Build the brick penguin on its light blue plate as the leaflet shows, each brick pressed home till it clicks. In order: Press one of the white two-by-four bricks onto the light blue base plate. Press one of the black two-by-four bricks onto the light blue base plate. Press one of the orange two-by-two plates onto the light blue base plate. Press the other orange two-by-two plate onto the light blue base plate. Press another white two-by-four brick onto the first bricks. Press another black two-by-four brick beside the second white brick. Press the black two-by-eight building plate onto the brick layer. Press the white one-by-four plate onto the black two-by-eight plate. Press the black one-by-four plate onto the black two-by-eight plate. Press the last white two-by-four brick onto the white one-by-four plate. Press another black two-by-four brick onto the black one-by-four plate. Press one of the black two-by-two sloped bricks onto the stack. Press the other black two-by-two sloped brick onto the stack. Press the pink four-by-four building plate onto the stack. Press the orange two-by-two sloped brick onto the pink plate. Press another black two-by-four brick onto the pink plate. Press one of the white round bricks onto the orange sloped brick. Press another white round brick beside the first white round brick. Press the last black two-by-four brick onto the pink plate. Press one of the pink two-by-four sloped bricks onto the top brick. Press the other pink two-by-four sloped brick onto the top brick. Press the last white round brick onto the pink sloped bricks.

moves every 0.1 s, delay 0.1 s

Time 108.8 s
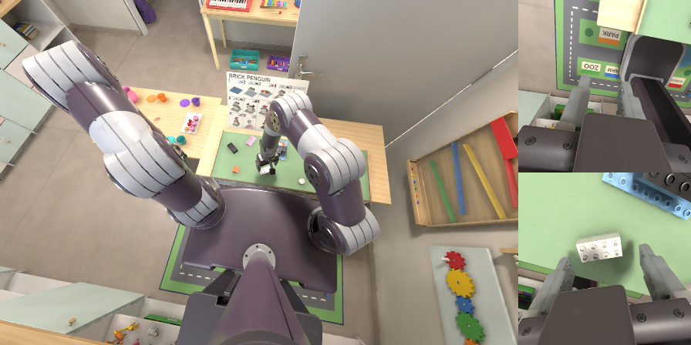C569 R510705336500600500593500538082e519582317 L416671320500600500599500484036e429547305

hold
hold
hold
R500510499
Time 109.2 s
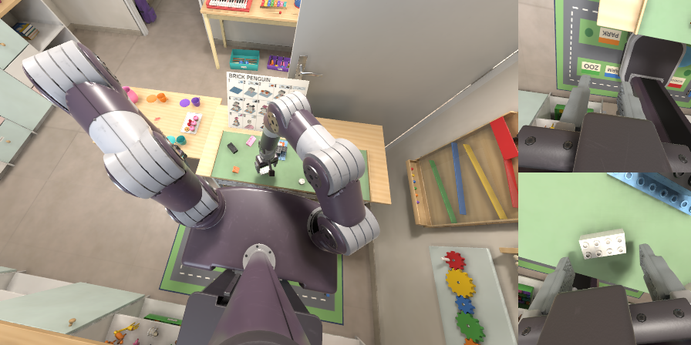C569 R509705336500600500593500538082e519582317 L416671320500600500599500484036e429547305

R499519499500501500500
R500523499
R500521500
R500516500
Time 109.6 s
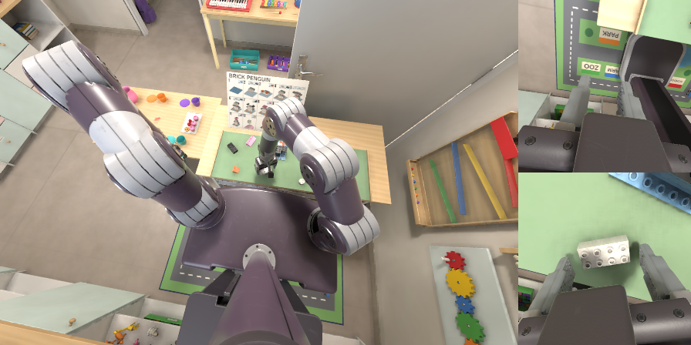C569 R509714336501600500593499537082e517589319 L416671320500600500599500484036e429547305

R500510499
hold
R501502498
R501501499500500501460
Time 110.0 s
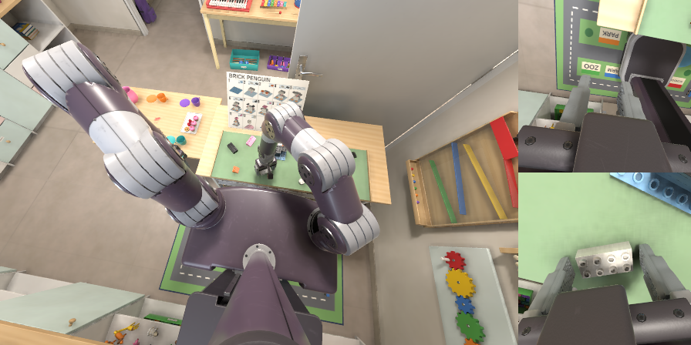C569 R509716336500600500593500537082e517592319 L416671320500600500599500484036e429547305

R501501499500500501460
R501501499500501500460
R501501499500500500490
R500500499500500500490
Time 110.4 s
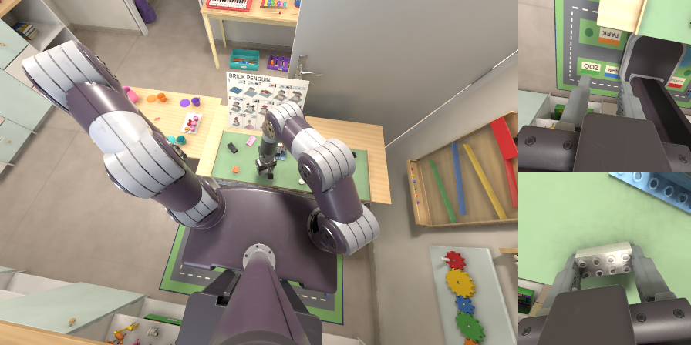C569 R509716336500600500593500537062e517592319 L416671320500600500599500484036e429547305

R500500499500500500490
hold
R501501499
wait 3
R501491501501504500500
